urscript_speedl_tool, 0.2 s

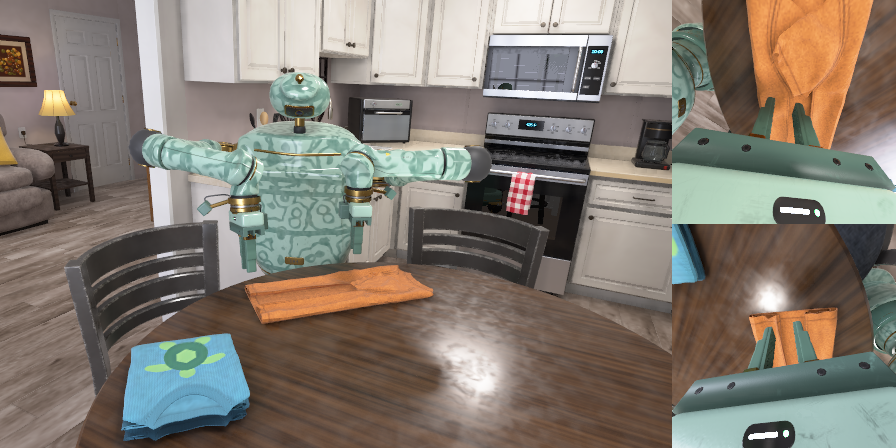R -178 403 940, 7 99 -15, -46 17 87, 26. L 65 400 1072, 1 100 1, 14 1 -99, 26. Base. Camera 1419, 1 30 95, 100 -4 0

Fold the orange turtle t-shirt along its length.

speedl(in_tool([-0.007, 0.036, -0.003, -0.06, -0.05, -0.41]), a=5) # right
rq_move(194) # right
speedl(in_tool([-0.056, 0.085, 0.000, 0.01, 0.01, 0.35]), a=5) # left
rq_move(195) # left
set_base([0.000, 0.000, 0.00])
